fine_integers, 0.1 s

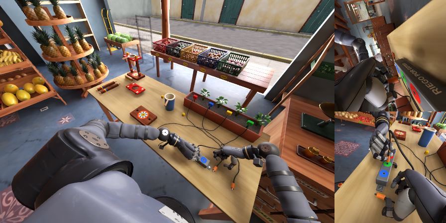R 454 -55 850, -45 7 -89, 17 99 0, 16, tips 17 25 106, 17 69 108, 6 44 75, -10 40 66, -21 39 60. L 436 70 871, 73 -52 -44, 58 82 0, 3, tips 18 -34 106, 18 -58 108, 7 -45 63, -10 -43 56, -22 -42 51. Base. Camera 115 48 1478, 55 41 -73, 60 -80 0
45379,-5547,84970,-2304,-26641,-497,1617,1721,2499,10631,1719,6873,10764,646,4359,7454,-1000,4010,6619,-2121,3893,5954,43564,7014,87098,6195,19552,-3857,285,1824,-3369,10586,1827,-5835,10792,653,-4472,6267,-1035,-4309,5587,-2201,-4185,5062,0,0,0

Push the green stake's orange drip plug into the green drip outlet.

45382,-5536,84971,-2303,-26641,-497,1590,1665,2464,10680,1712,6895,10769,647,4361,7465,-1007,4018,6546,-2092,3891,5942,43639,6992,86943,6035,19574,-4119,0,1819,-3674,10391,1935,-5259,10478,655,-4451,6328,-1073,-4262,5556,-2126,-4104,5121,5,0,-2
